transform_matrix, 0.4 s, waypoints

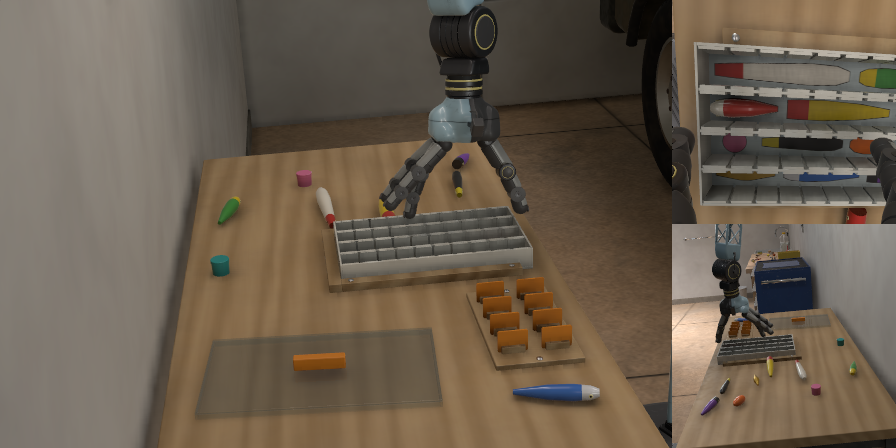R 461 -137 84, 11 14 -98, 92 -39 5, 152, tips 0 -93 176, 30 124 157, 0 90 178, -30 125 157. Camera 1319 1208 723, -39 -84 -38, -89 45 -7
matrix: 0.379 0.919 0.112 0.461 0.909 -0.392 0.140 -0.137 0.172 0.049 -0.984 0.084; gripper: 0.152; thumb: 0.000 -0.093 0.176; index: 0.030 0.124 0.157; middle: 0.000 0.090 0.178; ring: -0.030 0.125 0.157

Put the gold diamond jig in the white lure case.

matrix: 0.374 0.921 0.112 0.419 0.881 -0.391 0.268 -0.135 0.290 -0.002 -0.957 0.084; thumb: 0.000 -0.092 0.176; index: 0.030 0.124 0.158; middle: 0.000 0.091 0.178; ring: -0.030 0.124 0.157
